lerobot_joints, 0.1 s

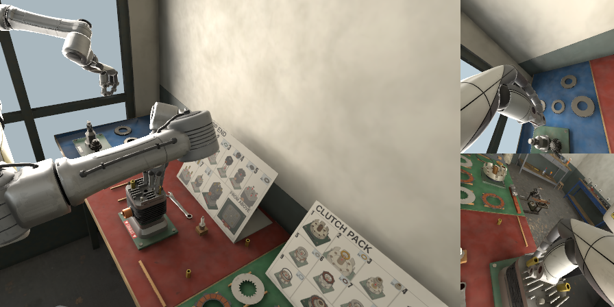R joints 97 25 -101 80 -62 99 21, 490 -22 1046, -1 1 -100, -69 -73 0, 8, tips 16 33 134, 16 68 135, 7 48 77, -11 43 71. L joints 89 105 -84 122 -109 69 -107, 504 440 1169, 0 0 -100, -87 -50 0, 0, tips 19 -45 122, 20 -57 124, 7 -47 74, -11 -45 65. Torso joints 817. Base. Camera 155 -748 1757, 53 62 -58, 80 -59 11
{"right_j1.pos": 96.6, "right_j2.pos": 24.6, "right_j3.pos": -100.9, "right_j4.pos": 80.3, "right_j5.pos": -61.6, "right_j6.pos": 99.0, "right_j7.pos": 21.3, "right_grip.pos": 8, "right_thumb_x.pos": 15.7, "right_thumb_y.pos": 33.5, "right_thumb_z.pos": 134.4, "right_index_x.pos": 16.5, "right_index_y.pos": 67.6, "right_index_z.pos": 135.3, "right_middle_x.pos": 6.5, "right_middle_y.pos": 47.6, "right_middle_z.pos": 77.1, "right_ring_x.pos": -10.7, "right_ring_y.pos": 43.2, "right_ring_z.pos": 70.9, "left_j1.pos": 88.5, "left_j2.pos": 104.8, "left_j3.pos": -84.4, "left_j4.pos": 121.8, "left_j5.pos": -109.2, "left_j6.pos": 69.4, "left_j7.pos": -107.4, "left_grip.pos": 0, "left_thumb_x.pos": 18.7, "left_thumb_y.pos": -44.6, "left_thumb_z.pos": 121.9, "left_index_x.pos": 19.7, "left_index_y.pos": -57.5, "left_index_z.pos": 123.5, "left_middle_x.pos": 6.7, "left_middle_y.pos": -47.2, "left_middle_z.pos": 73.7, "left_ring_x.pos": -10.6, "left_ring_y.pos": -44.5, "left_ring_z.pos": 65.2, "t1.pos": 817.4, "forward.pos": 0.0, "left.pos": 0.0, "turn_left.pos": 0.0}

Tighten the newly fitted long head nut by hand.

{"right_j1.pos": 100.1, "right_j2.pos": 22.5, "right_j3.pos": -101.5, "right_j4.pos": 86.5, "right_j5.pos": -73.3, "right_j6.pos": 100.5, "right_j7.pos": 3.8, "right_grip.pos": 7, "right_thumb_x.pos": 16.2, "right_thumb_y.pos": 33.2, "right_thumb_z.pos": 134.4, "right_index_x.pos": 17.0, "right_index_y.pos": 67.0, "right_index_z.pos": 135.3, "right_middle_x.pos": 6.8, "right_middle_y.pos": 47.6, "right_middle_z.pos": 78.7, "right_ring_x.pos": -10.7, "right_ring_y.pos": 43.6, "right_ring_z.pos": 70.3, "left_j1.pos": 88.5, "left_j2.pos": 104.8, "left_j3.pos": -84.4, "left_j4.pos": 121.8, "left_j5.pos": -109.2, "left_j6.pos": 69.4, "left_j7.pos": -107.3, "left_grip.pos": 0, "left_thumb_x.pos": 19.2, "left_thumb_y.pos": -47.0, "left_thumb_z.pos": 121.2, "left_index_x.pos": 19.9, "left_index_y.pos": -54.7, "left_index_z.pos": 122.8, "left_middle_x.pos": 6.6, "left_middle_y.pos": -47.3, "left_middle_z.pos": 73.7, "left_ring_x.pos": -10.5, "left_ring_y.pos": -44.7, "left_ring_z.pos": 65.9, "t1.pos": 817.4, "forward.pos": 0.0, "left.pos": 0.0, "turn_left.pos": 0.0}
